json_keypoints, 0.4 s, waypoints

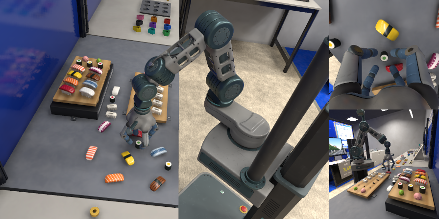R 358 310 848, 0 0 -100, 92 -40 0, 53, tips 0 -36 157, 36 0 157, 0 36 157, -36 0 157. Base. Camera -125 830 1660, 44 -60 -67, -72 -68 13
{"arm": {"points": [357.5, 310.4, 967.7, 324.1, 324.9, 847.7, 391.1, 295.7, 847.8], "thumb": [0.0, -36.1, 157.0], "index": [36.0, 0.0, 157.0], "middle": [0.0, 36.0, 156.9], "ring": [-35.6, 0.0, 157.1]}, "base": [0.0, 0.0, 0.000]}

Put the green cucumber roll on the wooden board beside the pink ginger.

{"arm": {"points": [358.8, 309.7, 947.4, 330.9, 322.6, 827.6, 386.3, 297.9, 827.3], "thumb": [0.0, -29.4, 157.0], "index": [29.2, 0.0, 157.5], "middle": [0.0, 29.7, 156.9], "ring": [-29.3, 0.0, 157.1]}}
